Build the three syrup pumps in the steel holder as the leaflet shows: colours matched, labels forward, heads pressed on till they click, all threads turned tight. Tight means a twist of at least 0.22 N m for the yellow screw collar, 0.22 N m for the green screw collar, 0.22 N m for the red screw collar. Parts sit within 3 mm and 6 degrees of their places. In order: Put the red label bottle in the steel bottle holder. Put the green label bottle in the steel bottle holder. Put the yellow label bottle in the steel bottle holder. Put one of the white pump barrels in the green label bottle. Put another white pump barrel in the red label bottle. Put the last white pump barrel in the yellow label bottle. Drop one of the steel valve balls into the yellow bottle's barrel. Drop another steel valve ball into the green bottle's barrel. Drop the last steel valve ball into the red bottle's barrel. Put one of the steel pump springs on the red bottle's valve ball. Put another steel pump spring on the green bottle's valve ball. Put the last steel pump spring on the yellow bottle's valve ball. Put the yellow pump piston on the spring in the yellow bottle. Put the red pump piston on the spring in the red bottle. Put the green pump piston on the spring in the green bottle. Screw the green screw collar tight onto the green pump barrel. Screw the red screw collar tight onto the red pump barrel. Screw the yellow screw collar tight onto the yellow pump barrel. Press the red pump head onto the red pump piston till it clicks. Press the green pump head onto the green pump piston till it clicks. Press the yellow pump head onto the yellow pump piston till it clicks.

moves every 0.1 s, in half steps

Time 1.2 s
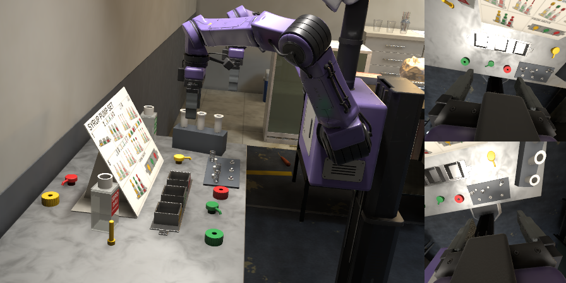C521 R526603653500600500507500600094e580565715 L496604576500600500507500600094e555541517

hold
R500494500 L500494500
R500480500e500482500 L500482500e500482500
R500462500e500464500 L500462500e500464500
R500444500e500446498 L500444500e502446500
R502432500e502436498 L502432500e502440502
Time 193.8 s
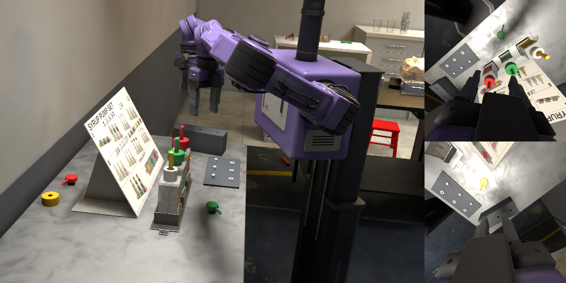C521 R487616679500600500420500560032e549582732 L505608587499600501430500429064e528553506

L556552427500404496500e557482437
L535548457500434496500e533494465
L516532479498462498500e515498485
hold
hold
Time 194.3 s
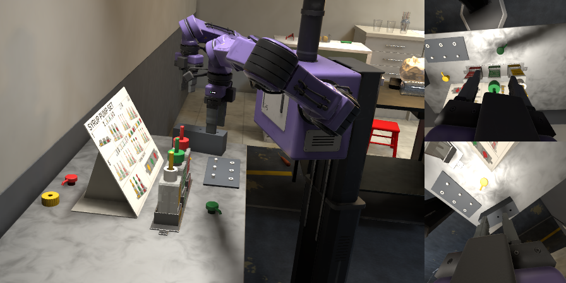C521 R487616679500600500420500561032e549583732 L512616578500600500469500405064e535551497

hold
hold
hold
B502500505
B510500518
B520501537
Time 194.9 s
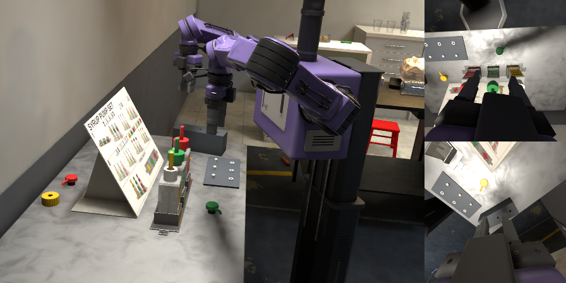C521 R485616678500600500419500559032e546583731 L512616576500600500471500404064e536551496

R494502495 B528501554
R489502491 L491504493 B533502563
B534502564
B531502558
B523501543
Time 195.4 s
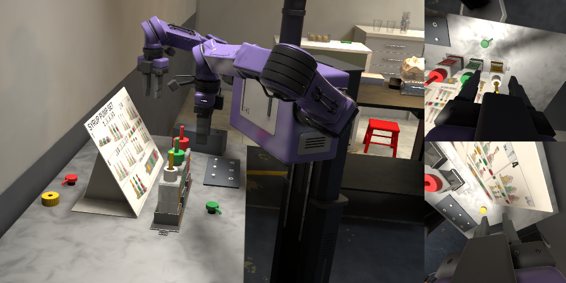C521 R459616652500600500410500543032e506583715 L504616558500600500489500401064e544551483

B513500524
hold
R507498507
hold
hold
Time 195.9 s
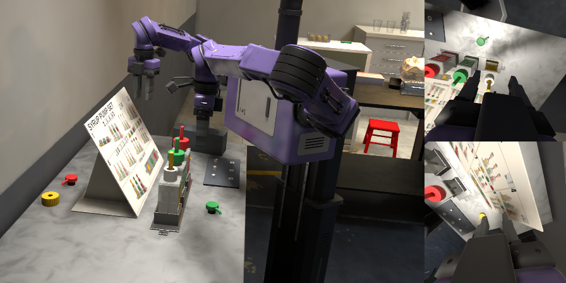C521 R452616644500600500407500538032e498583710 L503616552500600500495500400064e546551481

R498500498 L498500498
hold
hold
hold
hold
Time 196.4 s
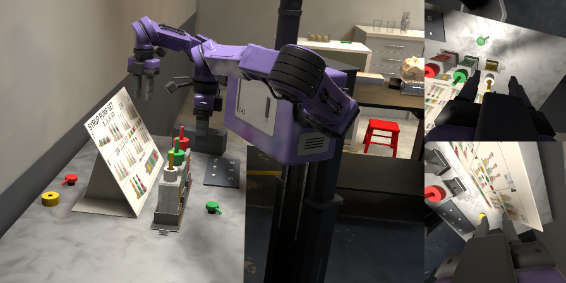C521 R452616644500600500407500538032e499583710 L503616552500600500495500400064e546551481

hold
R500496498500500500534 L500498496
R498476496500494500500 L507490485500494500500
R493452491500486500500 L513478467500486500500
R475420468500476500500 L527464434500472500500
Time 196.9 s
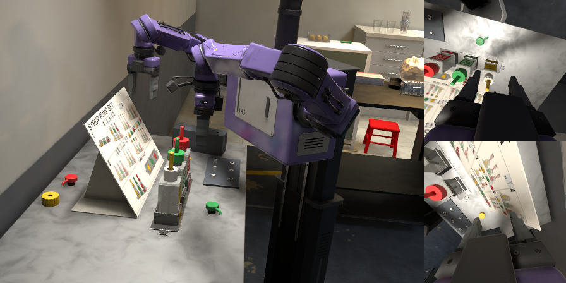C521 R452613644500600500407500535066e497582710 L504615551500600500497500400064e548550480

R453402440502466500500 L538454401500460500500
R422406406500460500500 L546452374500450500500
R400426384500456500500e342488386 L553460357500446498500e648526444
R383458369500454500500e360480377 L556476349500444498500e650548448
R377486368500454500500e381470373 L558494349500444498500e647568454
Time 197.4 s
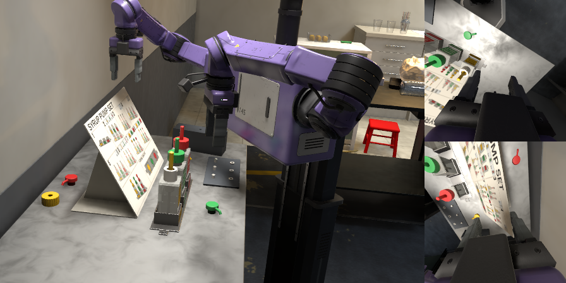C521 R438598628501600500401501511066e472581694 L512607528499600500528500404064e573552470

R375512368500454502500e404470375 L556518355500444498500
R375536370500454504500e420480376 L553540367500448498500
R379560373500452504500 L540554398498456498500
R384580377500452504500 L527556432498466498500
R394602384498452504500 L513540465
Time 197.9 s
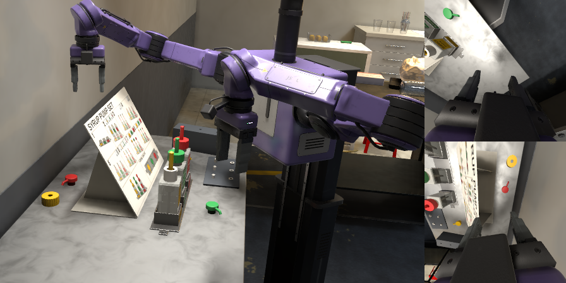C521 R415604603502600501402502480066e455578669 L521613504500600501557501418064e594567464

R407620391498454504500
R424636400498454502500e475582388
R438648405498454502500e487590395 L502502500
R453660412498452502500e496590402
R465668417498452504500e507588413
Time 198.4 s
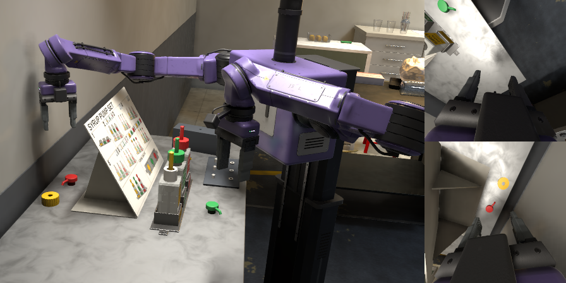C521 R399629583502600501413502451066e450592647 L522616503500600500561500421064e596569464

R478670424498454504500e514582421
R488664431498456504500e518574426
R495636442498462504500
R496608456498470500500
R496574470500478496500
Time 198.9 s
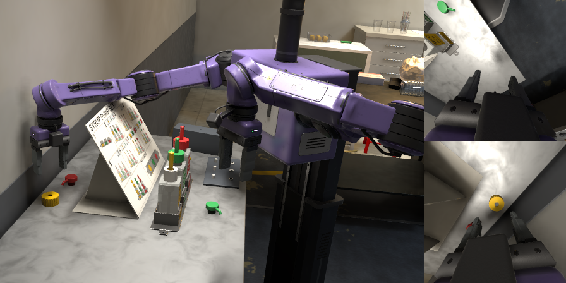C521 R397655570497600500428498430066e452604633 L523615503499600500561500420064e596569464

R497560484
R488504501500502498500
R488504501
hold
hold
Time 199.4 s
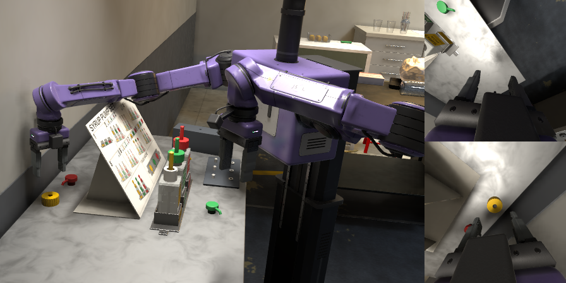C521 R397654569496600499428497431066e452604633 L523616503500600500561500420064e596569464

hold
R492508501500500498500
Re496486504
hold
Re495476506
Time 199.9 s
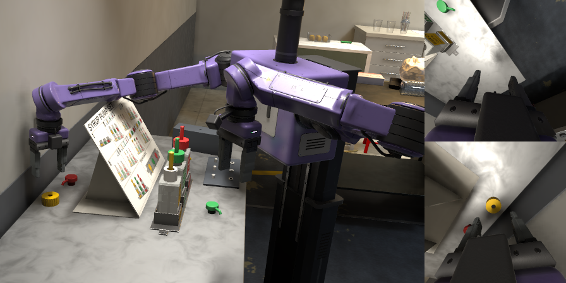C521 R396655569495600500428496431066e452602634 L523616502500600500561500421064e596569464

R494504502e504504498
hold
R496500500498498496500
R498504502500498496500
hold
hold
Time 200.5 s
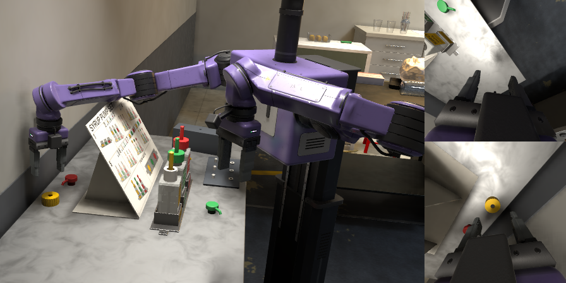C521 R396654569494600499427495432066e452603634 L522616503500600500561500420064e596569464

R512490503501510490500
R524470502501526486500
R526450500499552486500
R518436499499572490500e494470504
R512434501500590494500
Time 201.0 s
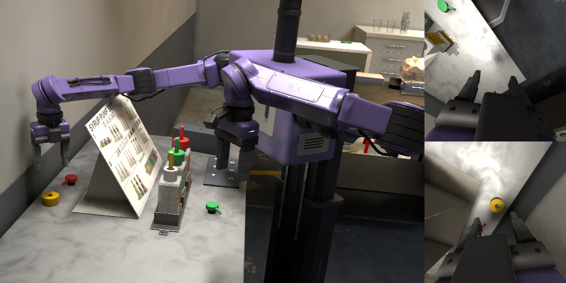C521 R399649569500600499414500448066e451600635 L522616503500600500561500420064e596569464

R506440500500596496500
R502456500502588498500
R500472500502574498500e498478500
R498486500502548498500 L498500500
R500494500500526500500
